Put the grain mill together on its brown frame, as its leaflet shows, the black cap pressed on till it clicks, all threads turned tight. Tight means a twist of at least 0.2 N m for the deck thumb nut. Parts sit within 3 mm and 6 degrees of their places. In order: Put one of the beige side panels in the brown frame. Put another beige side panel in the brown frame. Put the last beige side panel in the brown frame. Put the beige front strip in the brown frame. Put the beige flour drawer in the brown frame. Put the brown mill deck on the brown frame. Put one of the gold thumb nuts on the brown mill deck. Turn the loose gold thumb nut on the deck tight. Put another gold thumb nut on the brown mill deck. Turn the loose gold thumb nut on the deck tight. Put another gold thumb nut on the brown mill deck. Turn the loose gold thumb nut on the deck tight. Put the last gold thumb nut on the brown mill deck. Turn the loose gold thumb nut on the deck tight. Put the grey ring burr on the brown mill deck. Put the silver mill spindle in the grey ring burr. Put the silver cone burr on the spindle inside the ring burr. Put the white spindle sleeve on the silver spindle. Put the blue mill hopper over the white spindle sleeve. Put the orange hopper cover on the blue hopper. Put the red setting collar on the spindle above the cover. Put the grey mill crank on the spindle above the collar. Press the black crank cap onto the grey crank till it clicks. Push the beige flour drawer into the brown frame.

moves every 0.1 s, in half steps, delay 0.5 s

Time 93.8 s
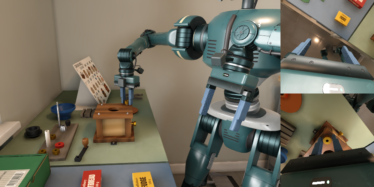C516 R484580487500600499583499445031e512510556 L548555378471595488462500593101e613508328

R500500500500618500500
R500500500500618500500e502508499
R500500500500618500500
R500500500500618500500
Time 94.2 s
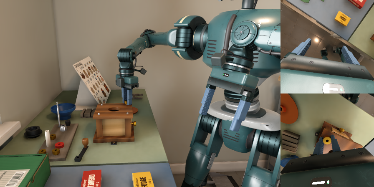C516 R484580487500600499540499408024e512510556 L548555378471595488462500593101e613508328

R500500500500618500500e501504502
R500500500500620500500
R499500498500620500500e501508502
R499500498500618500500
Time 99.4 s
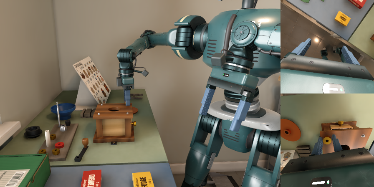C516 R485580487500600499543499410031e512510556 L548555378471595488462500593101e613508328

hold
hold
R500500500500514500484
R500500500500534500500
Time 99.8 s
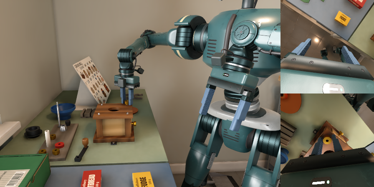C516 R484580487500600499583500445031e512510556 L548555378471595488462500593101e613508328

R500500500500568500500
R500500500500600500500
R500500500500616500500e503510500
R500500500500618500500
R500500500500618500490
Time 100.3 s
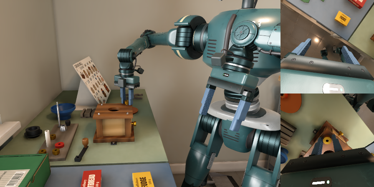C516 R484580487500600499579499439025e512510556 L548555378471595488462500592101e613508328

R500500500500618500500e501502502
R500500500500618500500
R500500500500618500500e503510500
R499500498500618500500
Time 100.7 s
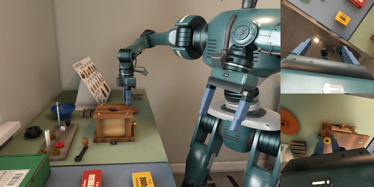C516 R484580487500600499509499400023e512511556 L548555378471595488462500593101e613508328

R499500498500620500500
R499500498500620500500e502506503
R499500498500618500500
R499500498500618500500e501506502
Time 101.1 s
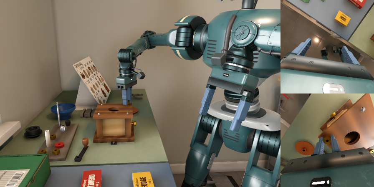C516 R484580488500600499438499422023e512512556 L548555378471595488462500592101e613508328

R499500498498618501500
R499500498498618501500e506512501
R499500498500618500500
R499500498498618501500
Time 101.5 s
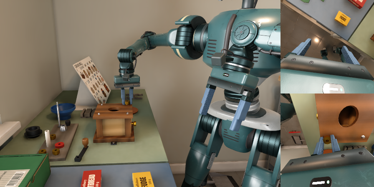C516 R485580488500600500400500508023e513513556 L548555378471595488462500593101e613508328

R499500498498618501500e504506502
R497500500500618500500
R497500500500620500500e503512500
R497500500500620500500
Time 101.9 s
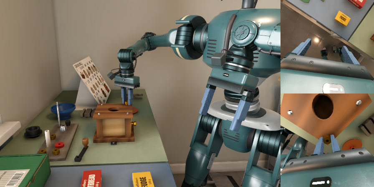C516 R485580488500600499433501574023e513515556 L548555378471595488462500593101e613508328

R497500500500618500500e503510500
R497500500500618500500
R497500500500618500500e503510500
R498500501500618500500
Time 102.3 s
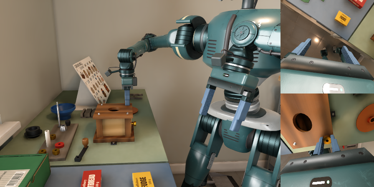C516 R485580487500600499523501597023e513516556 L548555378471595488462500592101e613508328

R498500501500612500500e504512499
R498500501500572500500
hold
R498500501500504500500
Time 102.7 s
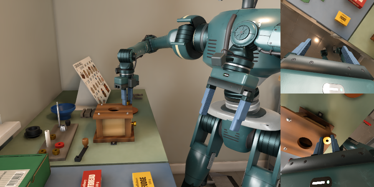C516 R485580487500600499584500555023e514518556 L548555378471595488462500592101e613508328

hold
R498500501500492500510
R498500501500452500508
R500500500500408500500e498494501
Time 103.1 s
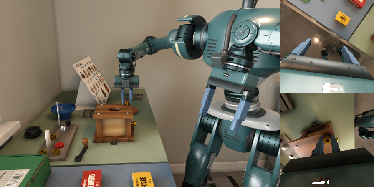C516 R485580487500600499600500494023e514519556 L548555378471595488462500592101e613508328

R502500499500386500500
R502500499500384500500e498494501
R500500500500384500500
R500500500500382500500e500494503
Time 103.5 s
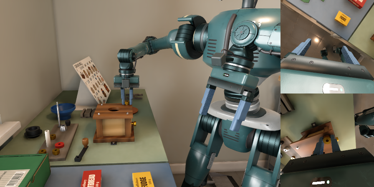C516 R484580487500600499600500507033e514518556 L548555378471595488462500593101e613508328

R500500500500382500500
R500500500498384501500
R500500500500384500500e498492501
R500500500500382500500
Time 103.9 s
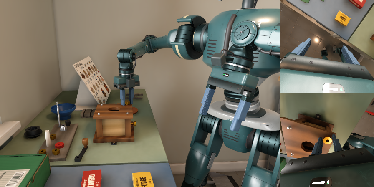C516 R485580487500600499569500572031e514517556 L548555378471595488462500592101e613508328

R500500500500382500500e499500498
R500500500500382500500
R500500500498384501500
R500500500500384500500e498492501
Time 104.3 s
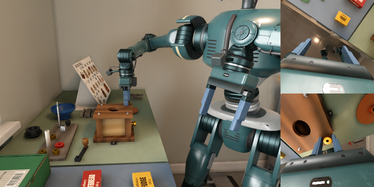C516 R484580487500600499491501600031e513515556 L548555378471595488462500592101e613508328

R500500500500384500500
R500500500500382500500e499500498
R500500500500382500500
R500500500498384501500
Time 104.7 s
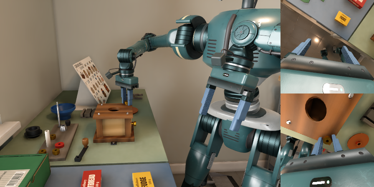C516 R484580487500600499418501558031e513513556 L548555378471595488462500593101e613508328

R500502500500384500500e498492501
R500500500500382500500
R500500500500382500500e498500497
R500500500500392500500
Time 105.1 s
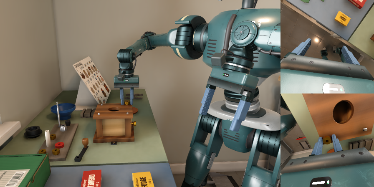C516 R484580487500600499403500476031e512513556 L548555378471595488462500593101e613508328

R500500500500432500500
R500500500500474500500
hold
R500500500
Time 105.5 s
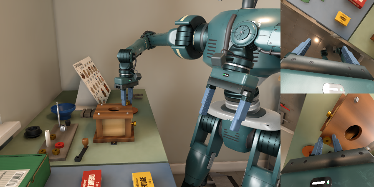C516 R484580487500600499454499411031e512511556 L548555378471595488462500593101e613508328

R500500500500502500484
R500500500500514500500
R500500500500534500500
R500500500500566500500e502508499
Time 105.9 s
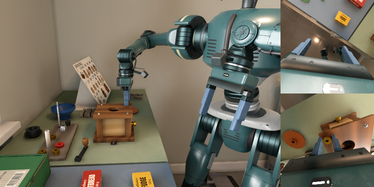C516 R484580487500600499494499400031e512511556 L548555378471595488462500592101e613508328

R500500500500596500500
R500500500500612500500
R500500500500614500500e502508499
R499500498500614500500
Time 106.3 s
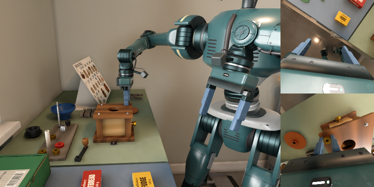C516 R484580487500600499482499402023e512511556 L548555378471595488462500593101e613508328

R499500498500616500500
R499500498500616500500e499502498
R499500498500614500500
R499500498500614500500e500512497
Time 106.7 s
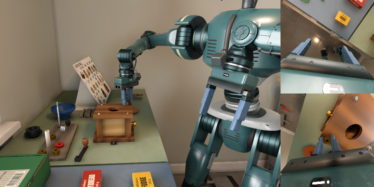C516 R484580488500600499420500440023e513512556 L548555378471595488462500592101e613508328

R499500498500614500500
R499500498500614500500
R499500498500616500500e500506500
R499500498500616500500
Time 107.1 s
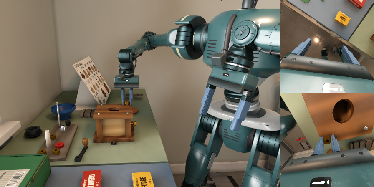C516 R485581488500600499402500520023e513513556 L548555378471595488462500593101e613508328

R497500500500610500500e500506500
R497500500500582500500
R497500500500554500500
R497500500500540500500e502508499
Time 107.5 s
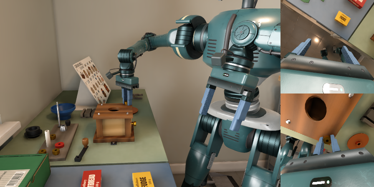C516 R485581487500600499459501591023e513514556 L548555378471595488462500593101e613508328

R497500500500538500500
R497500500500538500500
R497500500500538500500
R500500500500490500500
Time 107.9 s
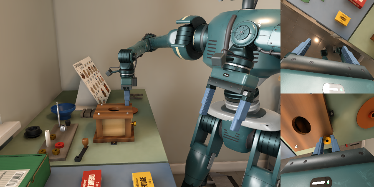C516 R485581487500600499512501599023e513515556 L548555378471595488462500592101e613508328

hold
hold
hold
hold
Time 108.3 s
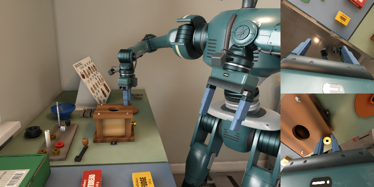C516 R485581487500600499534500594023e513516556 L548555378471595488462500593101e613508328

R500500500500496500515
hold
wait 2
R500494500
R500476500
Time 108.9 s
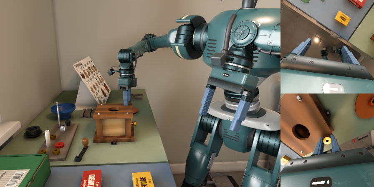C516 R485581487500600499525501597023e513515556 L548555378471595488462500593101e613508328

R488458494501496502500e494508495
R459446481501488504500
R425446466502478506500
R401462454500470507500
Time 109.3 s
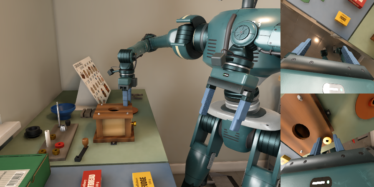C516 R485581487500600499524501597038e513515556 L548555378471595488462500592101e613508328

R386478447500464510500
R382492445500462510500
R384502444500462510500
R387520444498464511500
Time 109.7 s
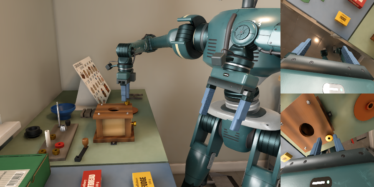C516 R479571485498600500518501598038e507514553 L548555378471595488462500592101e613508328

R389538448497464512500
R393554450497466510500e451482424
R397562452496466508500e453488416
R398568453496468511500e457500412
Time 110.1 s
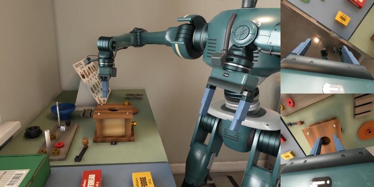C516 R455567474492600499492501600038e491505539 L548555378471595488462500592101e613508328

R405572456496470511500
R416574460496472508500
R433572470496478505500
R460560483498488504500
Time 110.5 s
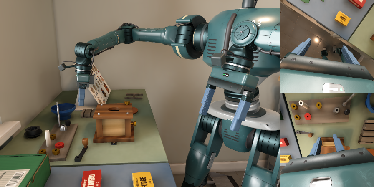C516 R429577461486599493464501593038e480501523 L548555378471595488462500592101e613508328

R481540494498494504500
R493520500
hold
hold
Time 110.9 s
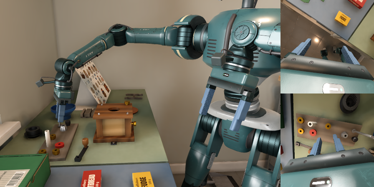C516 R413590454483598488447501585038e473507504 L548555378471595488462500592101e613508328

hold
R500520507500502500500
R498540511502504499500
R499544508
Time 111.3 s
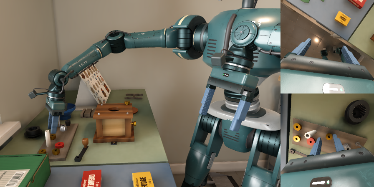C516 R409597452482597486444501583038e473511501 L548555378471595488462500593101e613508328

R500534503
R501520502
hold
hold
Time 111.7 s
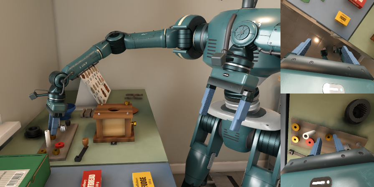C516 R409602453482597487445501583038e473513500 L548555378471595488462500593101e613508328

hold
R498500501500500500477
hold
R500500500
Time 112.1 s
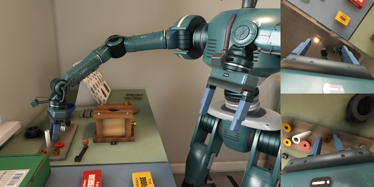C516 R409606454482598487445501584038e473516498 L548555378471595488462500592101e613508328

hold
hold
hold
R500492500
R500480500
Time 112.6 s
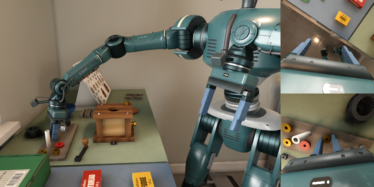C516 R409606454482598487445501584023e473516498 L548555378471595488462500592101e613508328

R510458500500488500490
R530436500500466500500
R550426500500442500500
R566430501500426500500
R573438501500416500500
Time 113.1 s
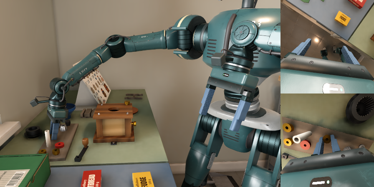C516 R409604454482598487445501584023e473515499 L548555378471595488462500593101e613508328

R576444501499412498500
R577448503500412497500e520484545
R577450503502412499500e519486539
R578454502502412499500e517492533
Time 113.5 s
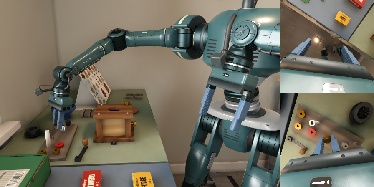C516 R418590454487597482418500558023e475507512 L548555378471595488462500593101e613508328

R578458505500412497500e513496525 L500500500
R575464504499412498500e511492519
R576474506500412500500
R576486506502412499500
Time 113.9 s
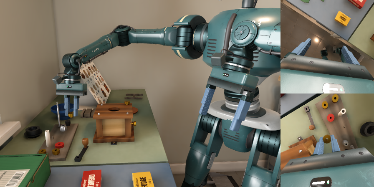C516 R434579454500597477400499498023e479504522 L548555378471595488462500593101e613508328

R573494508502414499500
R573498508500414497500
R573502508502414499500
R573504508500412500500
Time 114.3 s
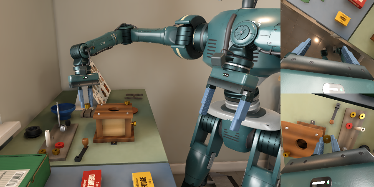C516 R451571455513597482422498438023e482503527 L548555378471595488462500592101e613508328

R570504508500412500500
R566504508502418499500e496494491
R563504508502424499500e493492488
R552504506500436500500
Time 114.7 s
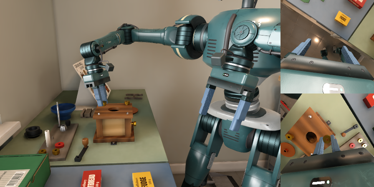C516 R468571457521598496482499402023e483504528 L548555378471595488462500592101e613508328

R536504505499454498500
R520502503499474498500
R507500500
hold
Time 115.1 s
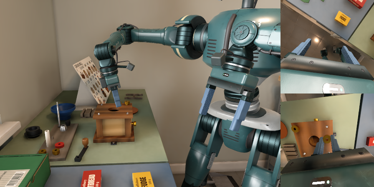C516 R481572458520598507534500406023e482503526 L548555378471595488462500592101e613508328

hold
hold
R500520500
R502538499
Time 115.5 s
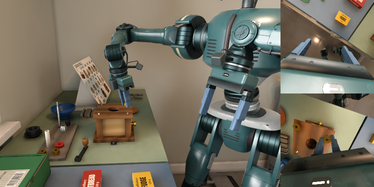C516 R486572459518598511555499416023e481503526 L548555378471595488462500593101e613508328

R500538500
R500524500500502500500
R500510500500522500500
R500502500500546500500
R500502500500570500500
